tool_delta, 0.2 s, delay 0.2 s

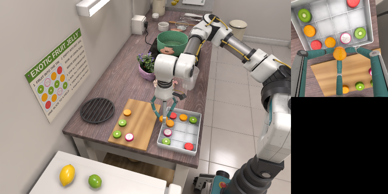R 81 733 623, 3 100 -2, -88 2 -47, 34, tips 0 -23 200, 21 12 199, -20 11 200. Base. Camera 808, 0 69 72, 100 0 0

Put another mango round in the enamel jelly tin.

R591441506504505476485t500505499i495497499m506497499 B500500500
